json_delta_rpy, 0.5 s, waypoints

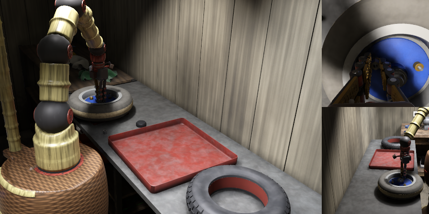R 534 322 109, 0 0 -100, 3 100 0, 16. Base. Camera -600 -960 849, 72 55 -42, 62 -78 3

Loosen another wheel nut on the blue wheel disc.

{"arm": {"position": {"x": 0.9, "y": 0.1, "z": 0.0}, "rotation": {"roll": 0.0, "pitch": 0.1, "yaw": 16.8}, "grip": 0.24}}
